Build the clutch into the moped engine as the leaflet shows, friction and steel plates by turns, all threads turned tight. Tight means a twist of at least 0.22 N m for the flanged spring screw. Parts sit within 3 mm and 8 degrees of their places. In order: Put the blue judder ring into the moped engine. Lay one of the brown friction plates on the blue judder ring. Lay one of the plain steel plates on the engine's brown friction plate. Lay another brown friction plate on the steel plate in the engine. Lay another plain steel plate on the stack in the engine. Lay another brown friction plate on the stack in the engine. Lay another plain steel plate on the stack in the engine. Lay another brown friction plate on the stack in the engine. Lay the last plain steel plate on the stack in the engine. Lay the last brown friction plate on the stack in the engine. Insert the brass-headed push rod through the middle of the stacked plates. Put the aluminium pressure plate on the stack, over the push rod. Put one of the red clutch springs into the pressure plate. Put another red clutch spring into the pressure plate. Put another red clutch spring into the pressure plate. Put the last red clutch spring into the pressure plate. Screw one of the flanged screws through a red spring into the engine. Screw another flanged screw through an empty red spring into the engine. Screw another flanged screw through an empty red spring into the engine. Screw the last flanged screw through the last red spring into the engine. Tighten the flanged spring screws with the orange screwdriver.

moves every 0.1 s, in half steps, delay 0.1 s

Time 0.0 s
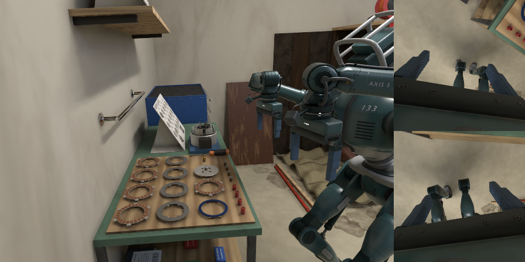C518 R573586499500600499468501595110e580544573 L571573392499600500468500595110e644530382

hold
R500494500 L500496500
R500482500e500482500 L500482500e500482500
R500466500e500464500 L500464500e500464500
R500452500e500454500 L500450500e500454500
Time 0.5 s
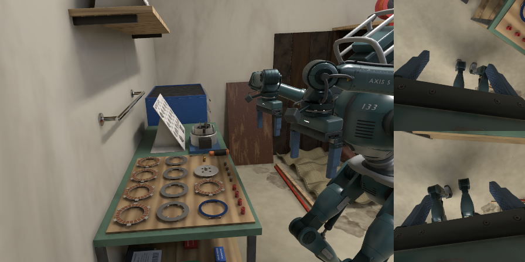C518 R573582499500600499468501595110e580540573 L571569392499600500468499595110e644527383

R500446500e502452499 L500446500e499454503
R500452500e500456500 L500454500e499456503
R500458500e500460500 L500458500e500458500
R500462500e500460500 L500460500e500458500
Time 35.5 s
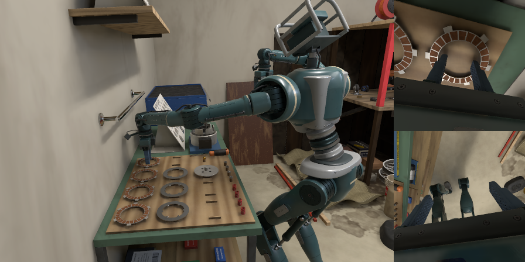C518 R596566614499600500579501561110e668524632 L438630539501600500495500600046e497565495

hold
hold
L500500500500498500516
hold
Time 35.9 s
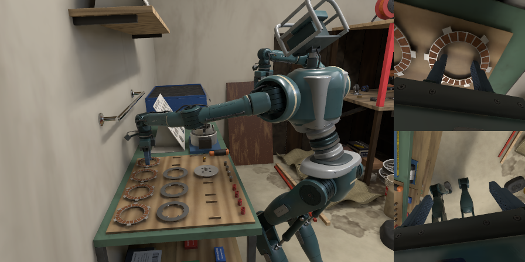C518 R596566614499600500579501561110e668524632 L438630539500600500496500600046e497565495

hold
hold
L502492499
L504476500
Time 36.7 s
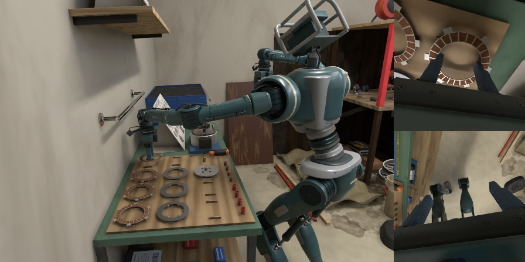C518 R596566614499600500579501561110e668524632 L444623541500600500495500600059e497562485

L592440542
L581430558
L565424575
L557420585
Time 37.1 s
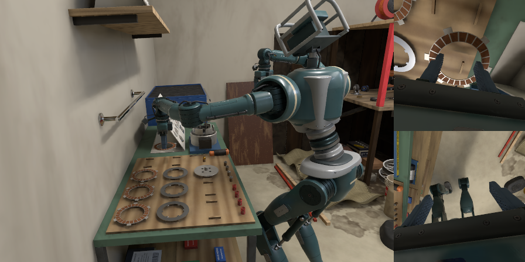C518 R596566614499600500579501561110e668524632 L461612549499600500495500600059e496559482

L557426589
L564440592
L575458590e507482576
L585474588e511484571
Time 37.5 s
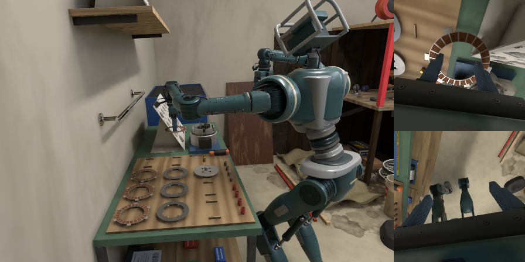C518 R596566614499600500579501561110e668524632 L474597567500600500495500600059e496555497

L593488586
L595496585
L591500578
L583502569
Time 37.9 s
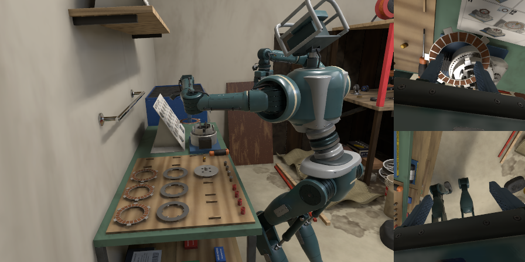C518 R596566614499600500579501561110e668524632 L493593586500600500495500600059e500553513

L564506554
L545512538
L525514522
L511508510
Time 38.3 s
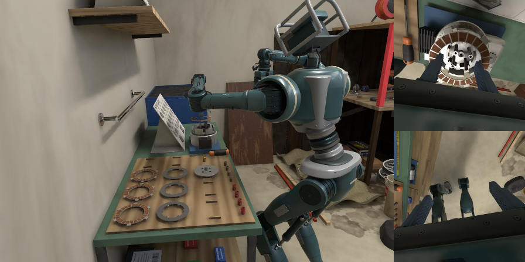C518 R596566614499600500579501561110e668524632 L508595598500600500495500600059e505555525

hold
hold
L500518500
L500538500e499512494
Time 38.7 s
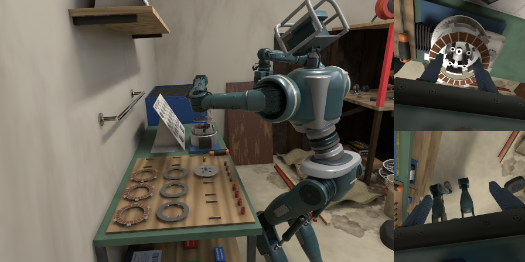C518 R596566614499600500579501561110e668524632 L508595599500600500495500600059e505556525

L499544498
L499534498
L500526500
L500518500
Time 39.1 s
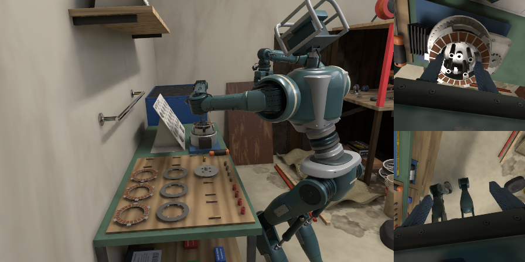C518 R596566614499600500579501561110e669524632 L508603599500600500495500600059e505558525

L500510500
hold
L500500500
L500500500501500502490
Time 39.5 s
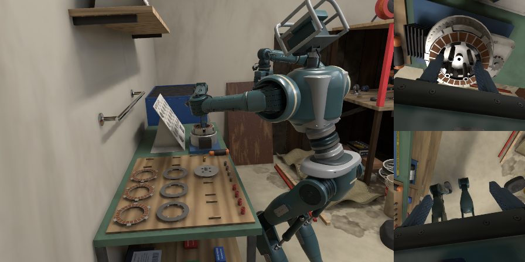C518 R596566614499600500579501561110e669524632 L508606599500600500495500600059e505559524

L500500500501500502490
hold
L500500500499500498504
hold
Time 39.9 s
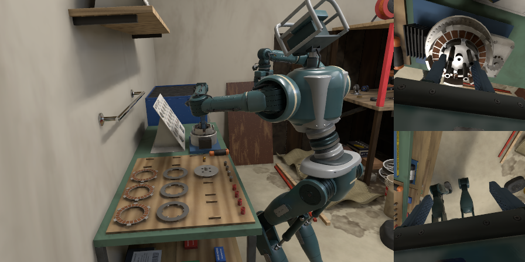C518 R596566614499600500579501561110e669524632 L508606599500600500495500600052e505559524

hold
hold
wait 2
L500472500501500502490
L499444494
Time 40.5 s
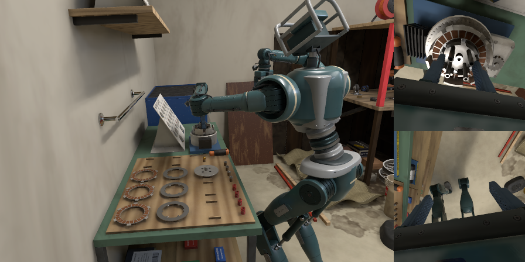C518 R596566614499600500579501561110e669524632 L508605599500600500495500600053e505559524

L487440468500500500500
L474458436
L464478407e465494409
L459496389e466498392
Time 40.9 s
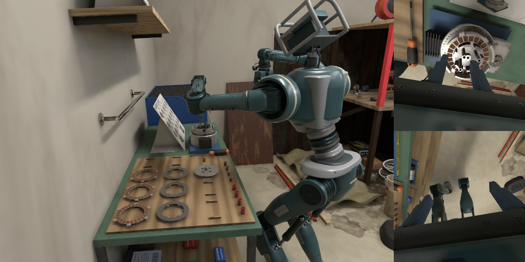C518 R596566614499600500579501561110e669524633 L505594590500600500495500600043e502555518

L458508383e473500380
L458518383
L457526385
L458530387
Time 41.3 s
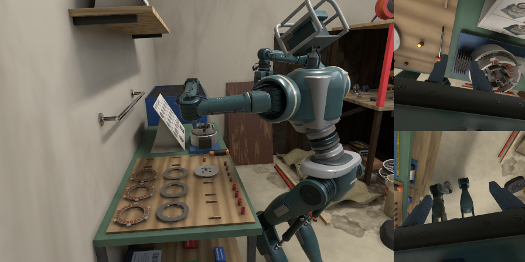C518 R596566614499600500579501561110e669524632 L496597565500600501495499600043e496555494

L458536387
L459540389
L459542389
L459542389
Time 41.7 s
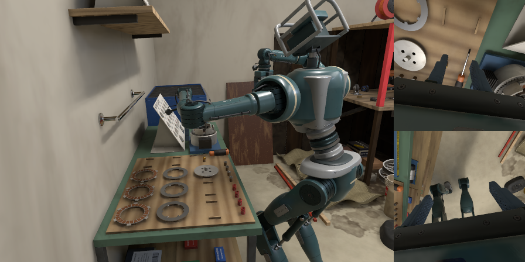C518 R596566614499600500579501561110e669524632 L486606538500600500495500600043e500556464

L459542389
L460542393500502500500
L463538403
L469534416
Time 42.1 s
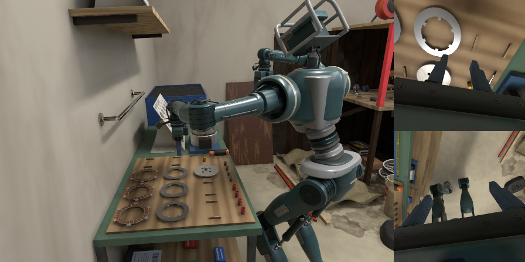C518 R596566614499600500579501561110e669524632 L477614516500600501496499600043e508551447

L479532440
L487530463
L492520484
hold
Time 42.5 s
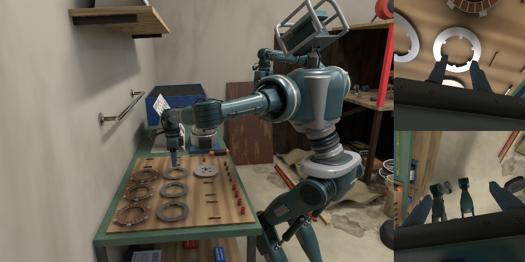C518 R596566614499600500579501561110e669524632 L474620506500600501496499600043e511549443

hold
hold
L502518499
L502536499
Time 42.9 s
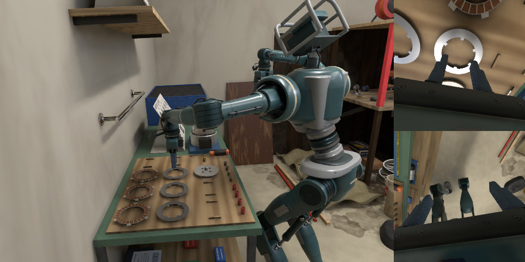C518 R596566614499600500579501561110e668524632 L474621506500600501496499600043e511549443

L502540499
L502534499500498500500
L502526499
L499520498
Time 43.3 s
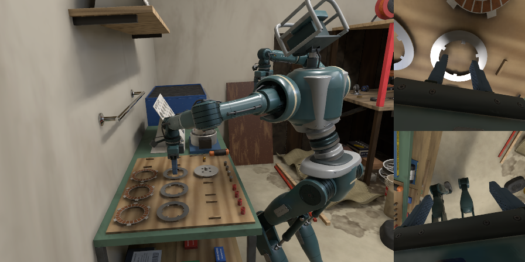C518 R596566614499600500579501561110e668524632 L474629506500600500495500600043e510550444

hold
L500504500
hold
hold
L500500500500500500516
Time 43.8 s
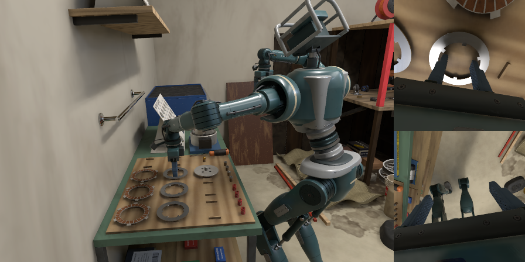C518 R596566614499600500579501561110e668524632 L474631506500600500495500600043e509551444

hold
hold
hold
L500496500
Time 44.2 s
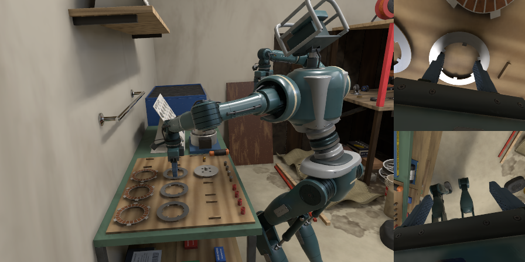C518 R596566614499600500579501561110e668524632 L474631506500600500495500600056e509551444

L500482500
L499464503
L503442512
L510426527
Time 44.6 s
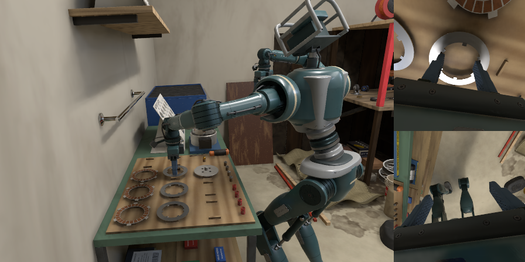C518 R596566614499600500579501561110e668524632 L474626506500600500495500600056e510550444

L520420556
L531424584
L539434605e458518568
L542442613
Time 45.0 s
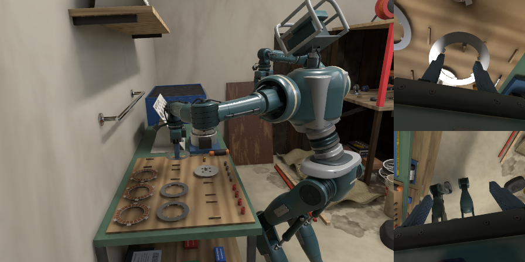C518 R596566614499600500579501561110e668524632 L478611517500600501495499600056e507551448

L541446616
L542450617
L543456619
L545464623
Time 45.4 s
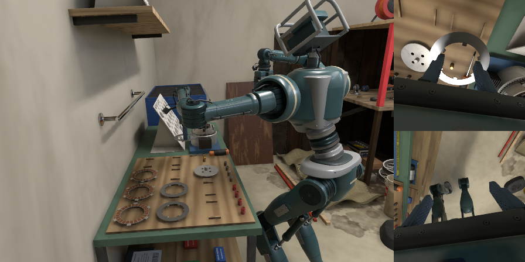C518 R596566614499600500579500561110e668524632 L488598545500600500495500600056e497555475

L545474623e490498624
L546484624e501496627
L547494626e511496625
L546500624e522496623
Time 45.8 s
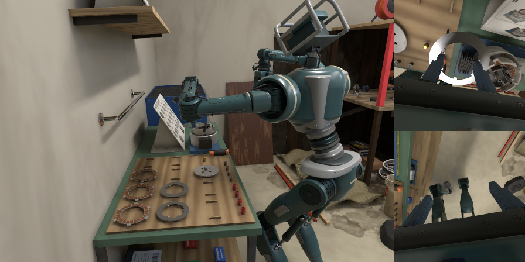C518 R596566614499600500579500561110e668524632 L497593568500600500495500600056e496555495

L542502613
L536504600
L526510576
L516516549
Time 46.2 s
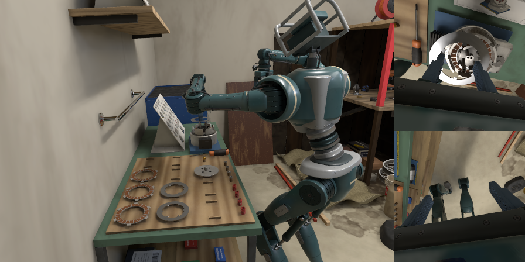C518 R596566614499600500579501561110e668524632 L506593592500600500495500600056e502554519

L506512522
L501504506
hold
hold
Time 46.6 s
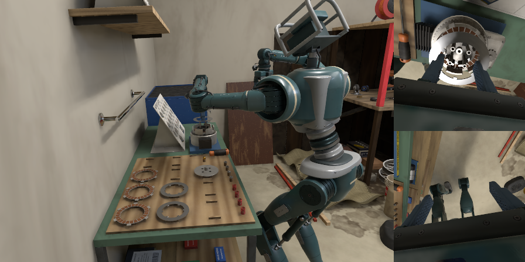C518 R596566614499600500579501561110e668524632 L508595599500600500495500600056e505555525

L500520500
L500540500
L500544500
L500534500
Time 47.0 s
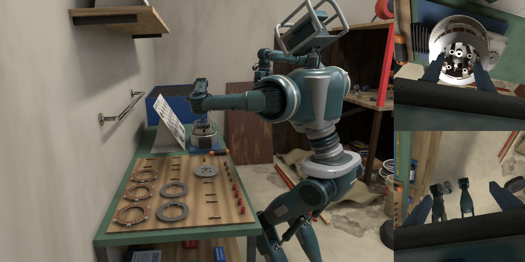C518 R596566614499600500579501561110e668524632 L508601599500600500495500600056e505557525

L502524499
L502520499
hold
hold
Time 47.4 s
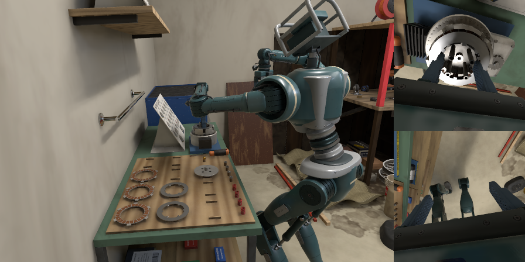C518 R596566614499600500579501561110e668524632 L508606599500600500495500600056e505560524

L500500500500500500490
L500500500500500500490
L500500500500500500496
L500500500500500500504
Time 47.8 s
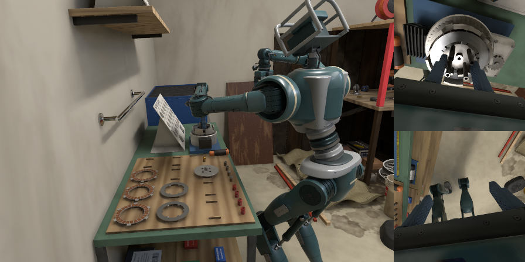C518 R596566614499600500579501561110e668524632 L508606599500600500495500600049e505560524

hold
hold
L500496500500518500500
L500494500500534500509
L500494500500526500500
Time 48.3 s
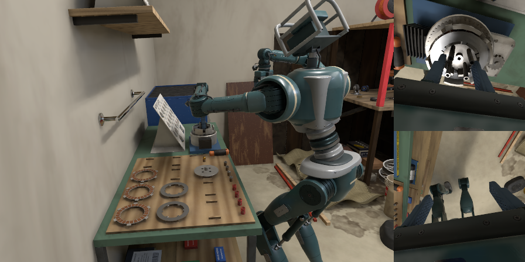C518 R596566614499600500579501561110e668524632 L508605599500600500504500600055e505560524

hold
L500500500
hold
hold
L500500500500492500500e499494498
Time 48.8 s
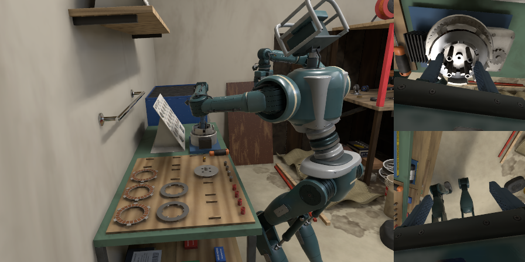C518 R596566614499600500579501561110e668524632 L508605599500600500511500599059e505560524

L500502500500484500500
L500502500500480500500
L500502500500478500500
L498500501500478500500
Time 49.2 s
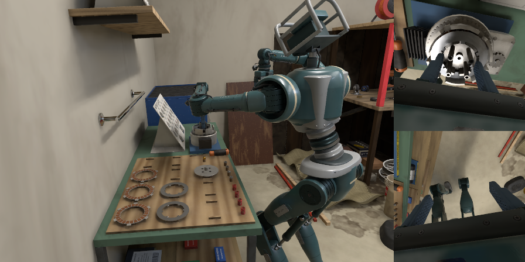C518 R596566614499600500579501561110e668524632 L508605599500600500498500600059e505559524

L497500499500478500500
L499502498500480500500
L500502500500482500500
L500502500500488500500
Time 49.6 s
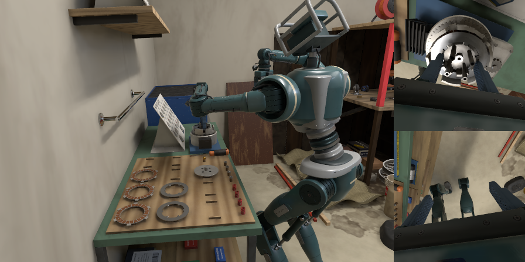C518 R596566614499600500579501561110e668524632 L508605599500600500483500598059e505560524

hold
hold
L500500500500500500491
hold
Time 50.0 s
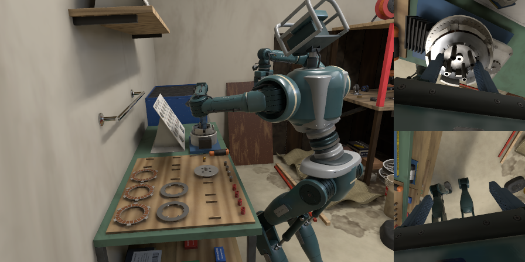C518 R596566614499600500579501561110e669524632 L508606599500600500481500598059e505560524

hold
hold
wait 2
L501498502500528500500
L503494501500552500509
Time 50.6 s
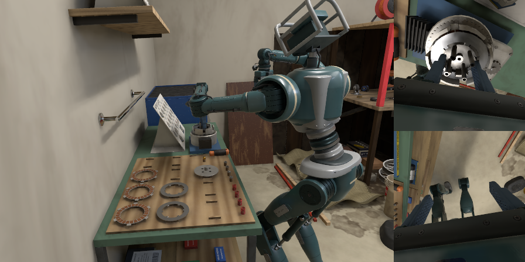C518 R596566614499600500579501561110e669524632 L508606599500600500482500598050e505560524

L503494501500540500500
L500498500
hold
L500500500500500500500
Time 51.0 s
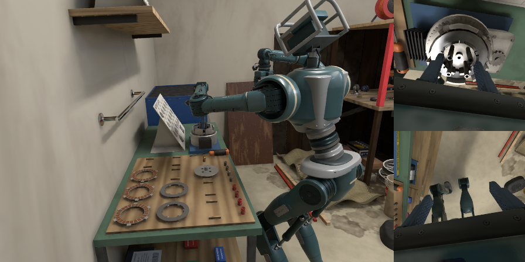C518 R596566614499600500579501561110e668524632 L508605599500600500506500600059e505560525

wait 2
L500502500500492500500
L497502499500484500500
L497502499500480500500
L497502499500480500500e498492501
